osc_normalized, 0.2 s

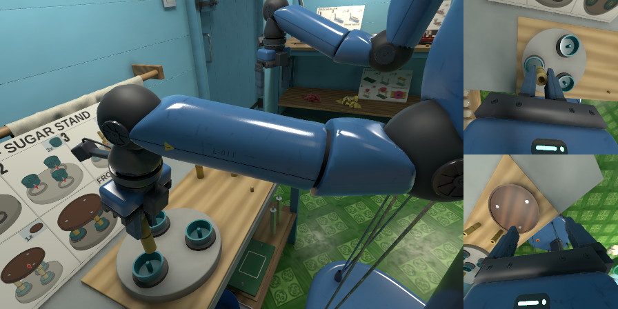R 460 -296 214, 2 0 -100, -56 -83 -2, 94. L 510 297 154, 30 -3 -95, -8 -100 1, 21. Base. Camera 212 497 477, 40 -75 -53, -90 -43 -7

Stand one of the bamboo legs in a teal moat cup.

[0.000, 0.000, 0.000, 0.000, 0.000, 0.000, -1.00, 0.018, 0.070, -0.076, 0.002, 0.012, 0.034, 0.76, 0.000, 0.000, 0.000]
